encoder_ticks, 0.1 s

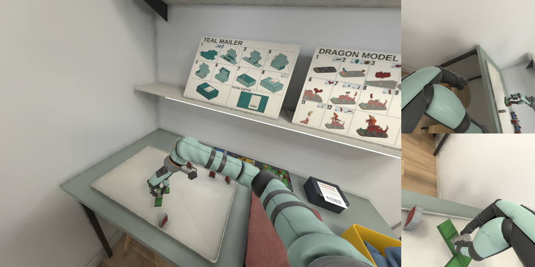R joints 61 53 -37 100 117 -87 -10, 518 -133 78, 0 0 -100, 11 99 0, 3, tips 13 27 104, 13 49 106, 5 37 56. L joints -58 9 37 137 155 -80 46, 164 296 114, 35 -92 15, -85 -24 47, 81, tips 13 10 103, 18 -89 104, 3 -90 105. Torso joints 164. Base. Head -33 18. Camera 196 -50 524, 71 -51 -49, -52 -84 12
2743,2655,1624,3186,3379,1055,1939,3,13,27,104,13,49,106,5,37,56,1389,2147,2471,3610,3809,1136,2569,81,13,10,103,18,-89,104,3,-90,105,164,0,0,2048,1678,2255

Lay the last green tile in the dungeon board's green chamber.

2681,2767,1664,3292,3303,1138,2097,1,14,34,103,14,43,104,5,37,56,1389,2147,2471,3610,3808,1137,2569,81,13,10,103,18,-89,104,3,-90,105,164,0,0,2048,1678,2255
